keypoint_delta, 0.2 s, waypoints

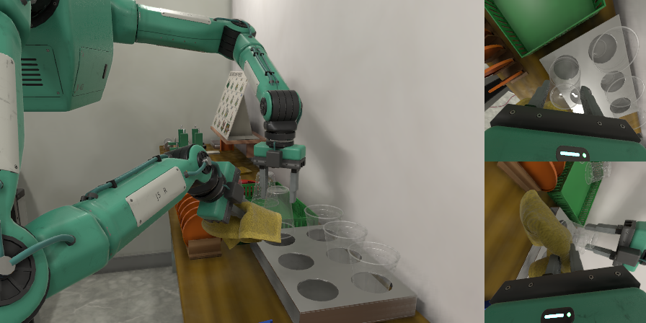R 3 290 774, 48 59 64, 21 -79 57, 16. L 86 290 865, 0 100 0, 91 0 -42, 59. Base. Camera 452, 0 23 97, 100 0 0

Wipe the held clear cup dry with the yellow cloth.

R517470496462533476455553481 L501495501500501548498500447 B500500500
